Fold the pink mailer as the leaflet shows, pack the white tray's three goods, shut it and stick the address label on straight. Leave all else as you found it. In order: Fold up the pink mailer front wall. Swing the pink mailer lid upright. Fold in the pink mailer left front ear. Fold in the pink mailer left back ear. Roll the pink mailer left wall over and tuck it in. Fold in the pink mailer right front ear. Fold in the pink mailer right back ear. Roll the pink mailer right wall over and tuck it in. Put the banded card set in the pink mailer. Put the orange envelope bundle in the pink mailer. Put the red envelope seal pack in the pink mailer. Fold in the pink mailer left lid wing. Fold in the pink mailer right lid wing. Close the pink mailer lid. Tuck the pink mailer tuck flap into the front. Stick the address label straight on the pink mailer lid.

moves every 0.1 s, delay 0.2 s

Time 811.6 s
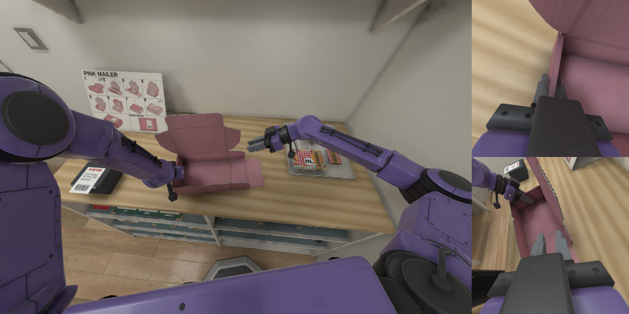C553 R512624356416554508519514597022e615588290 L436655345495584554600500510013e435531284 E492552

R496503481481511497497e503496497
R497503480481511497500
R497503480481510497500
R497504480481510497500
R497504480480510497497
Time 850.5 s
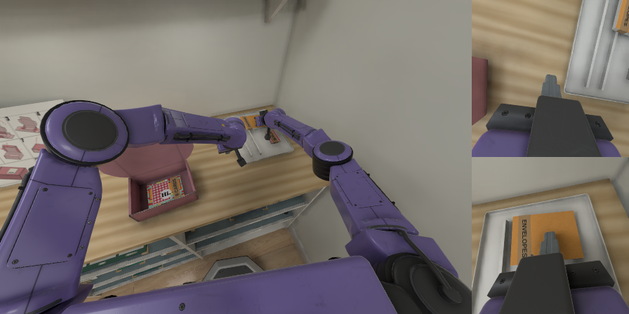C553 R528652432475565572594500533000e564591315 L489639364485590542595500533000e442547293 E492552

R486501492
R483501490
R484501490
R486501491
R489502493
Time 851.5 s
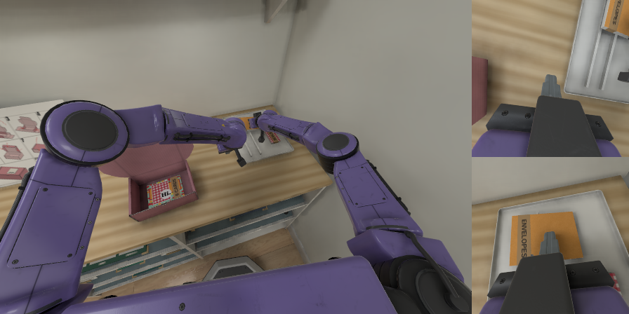C553 R520651427475564573595500532000e566584316 L489639364485590542595500533000e442547293 E492552

R483501489498500499500
R482502486496500498500
R483503481493500498500
R487504476490500497500 L500501501
R498505469487500496500
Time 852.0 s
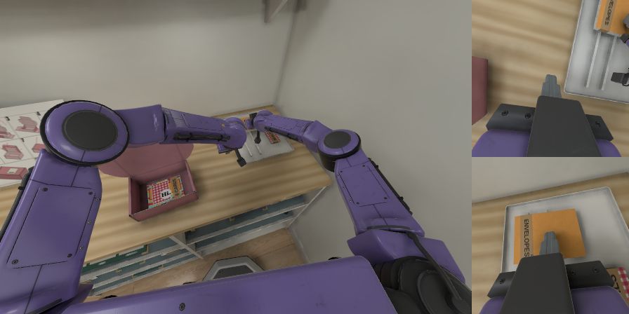C553 R514650422476567570595500532000e566581317 L489638364485590542595500533000e442547293 E492552

R507505463484500495500
R513506459482500494500e522486497
R515506457482500494500e521488497
R515506457482500494500e521490495
R515506457482500494500
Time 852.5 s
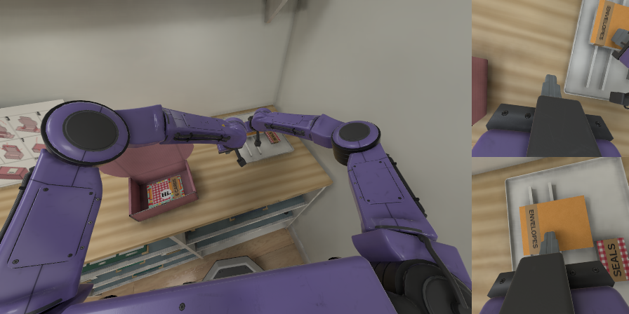C553 R515651408481581555595500532000e572575316 L489639364485590542595500533000e442547294 E492552

R514506458481499494500
R514505460482499494500
R512505467486500495500
R509504475490500496500
R505504486
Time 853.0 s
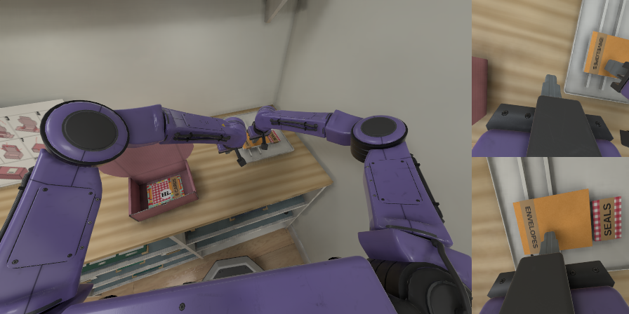C553 R521651390489594532594500533000e579569314 L489638364485590542595500533000e442547293 E492552

R503502494497500499500
R501493498497500499500e500499500
R504483500495500499500e500497500 L502500502
R520477507495501499500e506496498 L511500507500501500500
R539478513494503498500e511496495 L522501513500503500500
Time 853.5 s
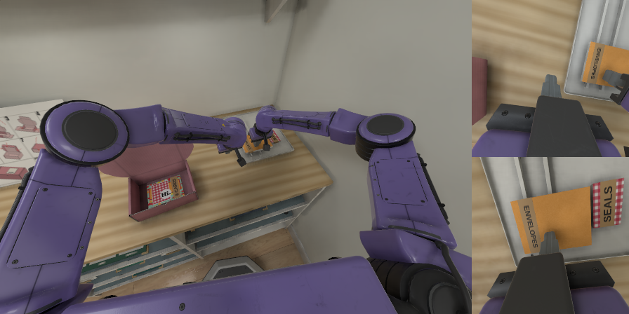C553 R523649385492597524594500533000e581567313 L489638364485590542595500533000e442547293 E492552

R553480519495504498500e513500496 L530502518
R554482519495503498500 L532502519500503500500
R537488513496502499500 L522502513
L510501506
hold
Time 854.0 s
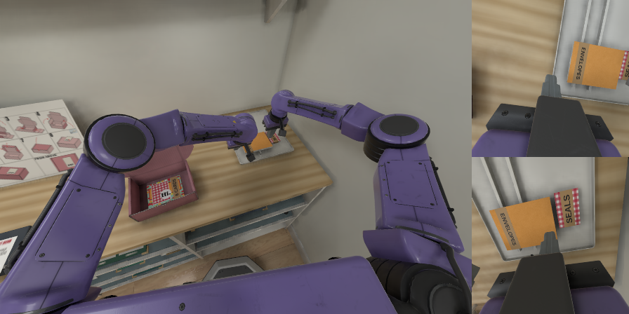C553 R541641391494598517596500529000e585567311 L499639370486590542596501529000e449554295 E492552

hold
hold
hold
hold
R500500500
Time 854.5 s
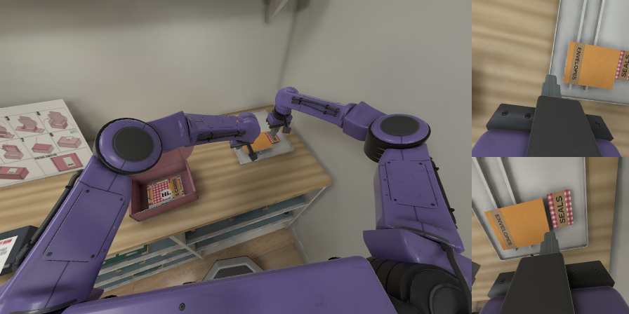C553 R544640392495599516596500529000e586567311 L501639371487590542596500529000e452556295 E492552

hold
R501506505500499500500 L496505508500500500535
R503518515500498500500 L490515522500499500500
R504527522500497500500 L486524532500497500540
R503529521500497500500 L484527534500497499525
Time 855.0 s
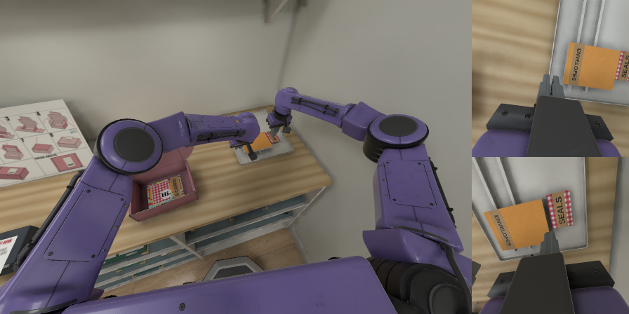C553 R544641393495599516596500529000e585567312 L500640373487590542596500529022e452557296 E492552

R501525514 L489526526500498499500
R500520506 L494523514
R498514500 L501517504
R496508498 L505509501
R493503497 L507503502
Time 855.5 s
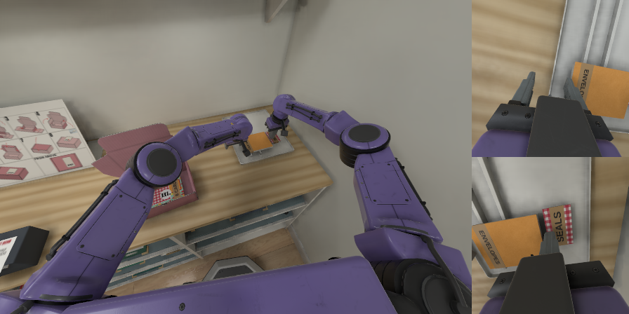C553 R545653400494599516595500532000e576576315 L495652384486590541595500532060e456573297 E492552

R492500498 L508500503
R493499498 L506500502
L505500501
hold
hold
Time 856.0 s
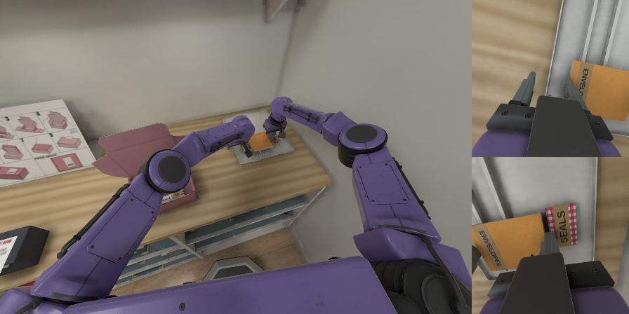C553 R543654399495599516595499532000e575576315 L497653385485590541595501532059e460578296 E492552

hold
R493484495e508493497 L501484497
R491469490 L499470492e481467505
R485461480 L493461482e469450505
R480467469 L489467470500499499500
R473475458500498501500 L482474458
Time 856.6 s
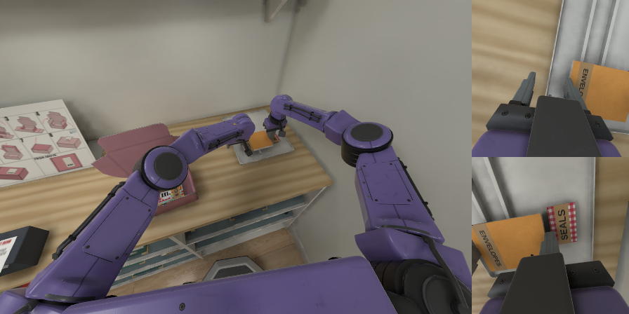C553 R542650398495599516595499531000e578574314 L496649384485590541595501532059e457573296 E492552

R468481450 L477481450
R464485446499498502500 L473485445500499498500e463445483
R462486446499498502500 L471487445e465452480
R458489450 L466489450499498498500e465461479
R452492456499498502500 L461492456e465468479
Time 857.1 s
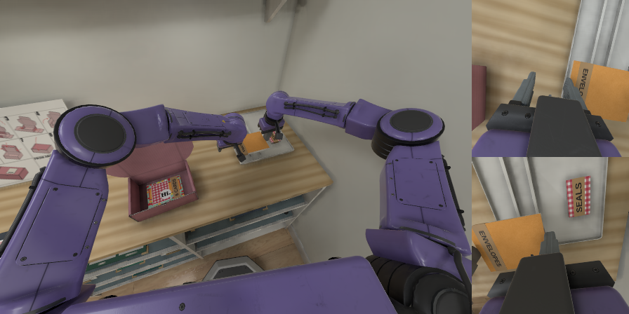C553 R532638380496598517595498532000e587561310 L487637366484589542594501533058e441547293 E492552

R446496463499498502500e479491506 L454495464499498499500e462474478
R441498469499497501500e470493509 L449497469e460479478
R438499472e463495510 L446499472e458484477
R436499472499498502500e459495510 L445500472499498498500e456487475
R436499472499498502500e457497508 L444500473e455491472
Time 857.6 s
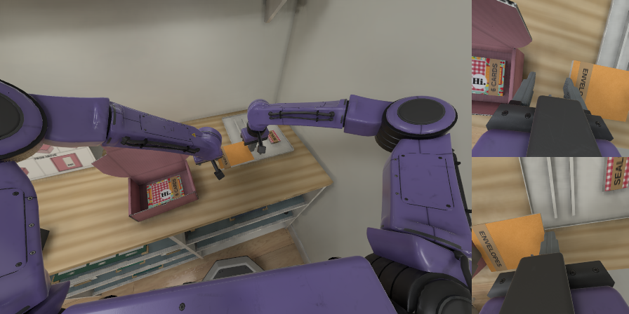C553 R512635362495598517594499534000e582555310 L467634347483589542594501535059e425532283 E492552

R436499472e455498506 L444499473500498499500e455493469
R436500473500498502500e453500504 L444499473e455496466
R437500473500498502500e451501501 L444499473500498499500e455499463
R437500473e450503498 L444500473e455503459
R437499472500498502500e449505495 L444500473500498499500e456507455
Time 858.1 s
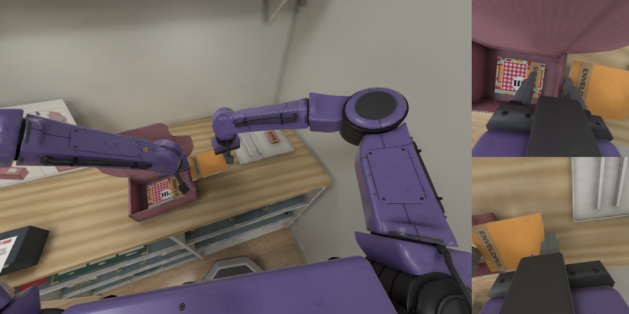C553 R486635351495599516593499536000e562553313 L441634334483590541593501537059e405528270 E492552

R437499472500497502500e449507493 L445500473e458510451
R437499472e448509490 L445500473e462512447
R437499473e447512486 L445500474500498499500e468513444
R440500474499498502500e450514483 L448500475e476512446
R458499481e466510487 L466500483e486508464
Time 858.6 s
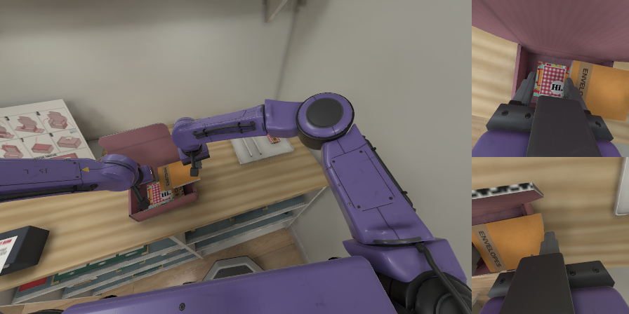C553 R456636338495599516592499539000e534557309 L412635320482590541592501539059e383532243 E492552

R478499489e484504493 L486500492
Re497501499
hold
hold
hold
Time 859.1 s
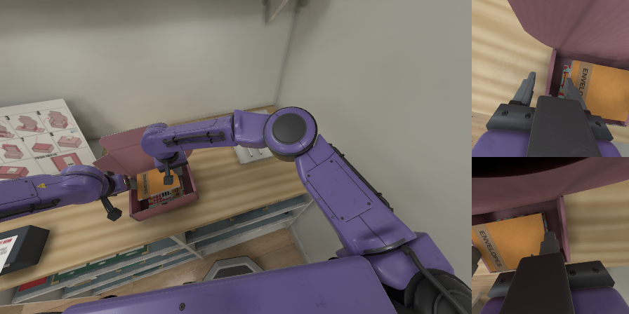C553 R444636333494599516592499540000e526559306 L399635315481590540592501540058e379534234 E492552

hold
hold
hold
hold
hold
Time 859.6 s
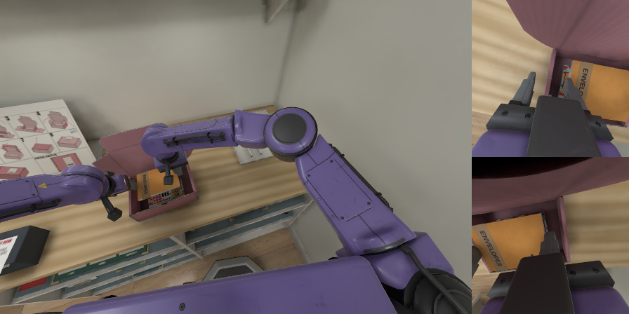C553 R444636333494599516592499540000e526559306 L399635315481590540591501540058e380534234 E492552

R496502497 L503501500
R496513497 L504513500
R497527497 L504527501
R497538497 L504538501e486528519
R497541498 L504541501e485532518
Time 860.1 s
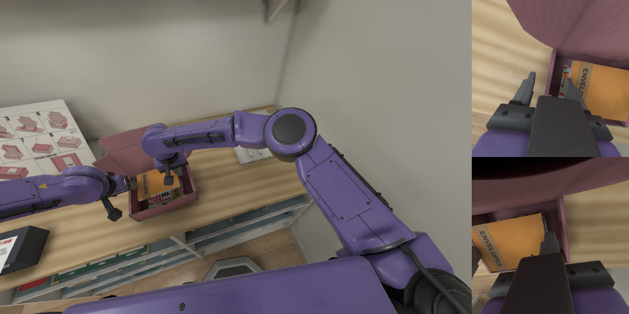C553 R443638333494599516592499540000e525561307 L399637315481590540591502541058e378536237 E492552

R496535498 L504535500e488529514
R497525497 L504525500e492521510
R497513497 L504512500e496512505
R498505497 L505504501e497506501
L504500501
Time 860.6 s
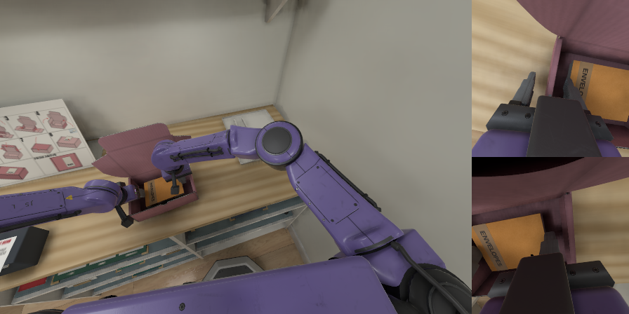C553 R443653333494599515592499540000e523568306 L399652314481590540591502541058e374545242 E492552

R497500497500500501500
hold
hold
R500499499 L500500499
R504496500 L497497498
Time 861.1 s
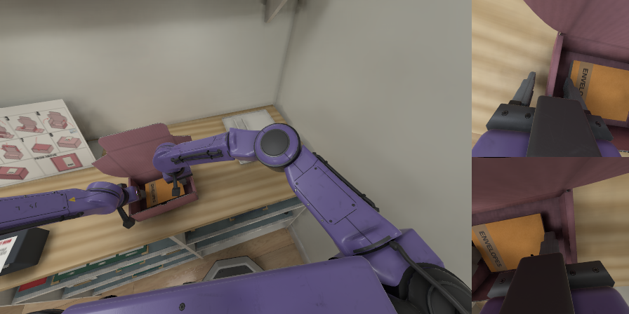C553 R443654333494599516592499540000e522569306 L399653315481590540591501541059e373547243 E492552

R504477501e511487504 L496480498
R505457502500500501510e515477504 L497461498
R509448503500500501507e517472504 L500452498499500499500
R518455506500500500505e522472504 L501457494496500499500e531451488
R531472512501501500500e530478507 L499470488490500496500e552439503
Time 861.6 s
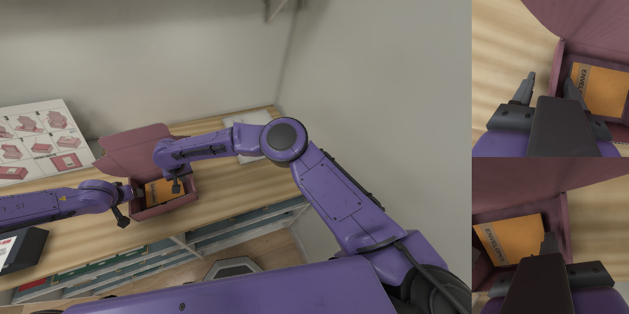C553 R445647333493598516592500540007e526564307 L398647314482590540592500540060e375542238 E492552

R542488517501501500516e539483510 L496479484486500495500e567437514
R551497521501502500500e546487511 L494483483484499494500e565450517
R556499522501502500508e549489509 L495486482484499493500e548469513
R558499522501502500500e551491507 L496491485488500494500e528484508
R558499521502502500508e552493504 L498496491493501496500e512494504
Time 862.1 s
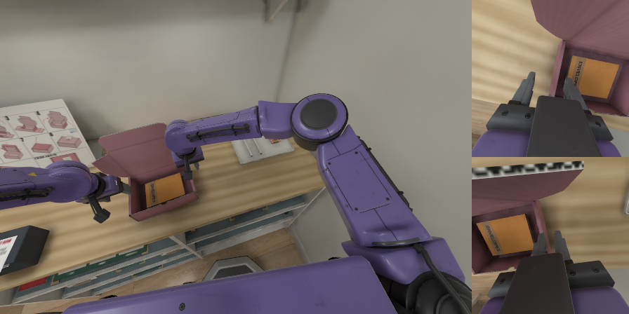C553 R459635339492598518592500539020e541554311 L397633308487596527592501540060e397517239 E492552

R557500523e550496501 Le503499502
R556501525501502500506e547500499
R555501530501502500500e543502497
R553502533501502500506e539506497
R550504536501501500500e534509497
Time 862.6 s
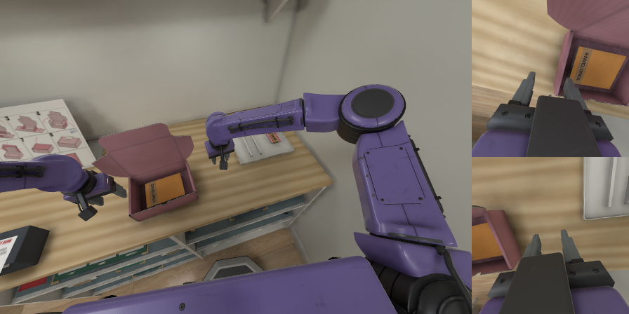C553 R485635350492598520593500537042e564552313 L396631305493598516592500540060e404513241 E492552

R547506539501501500505e529512497
R546506541501501500500e524515498
R545506543501502500506
R545506543502502500500
R545506543502502500505 L500500500
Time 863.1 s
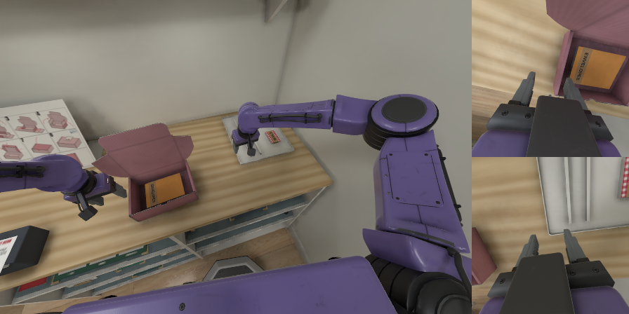C553 R507637366491597522594500535053e579556311 L396631305493598516592500540060e404513241 E492552

R545506542e511515499
R545506543501501500506e507519501
R545506543502501500500
R546506543502501500505
R545505543502501501500
